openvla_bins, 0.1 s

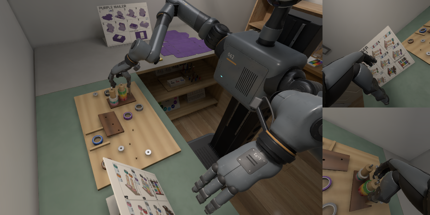R -208 -118 866, -5 70 71, -100 -7 0, 56, tips 16 10 124, 27 83 125, 6 83 125, -13 41 60. L 137 173 390, -5 70 71, 90 -28 34, 96, tips 17 13 122, 29 -106 123, 6 -107 125, -18 -107 121. Base. Camera 660, 5 -70 -71

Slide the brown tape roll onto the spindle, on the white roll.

129 119 110 128 122 122 163 128 128 128 128 128 128 128 128 128 128 128 129 128 128 128 128 128 128 255 128 128 128 128 128 128 128 128 128 128 128 128 128 128 128
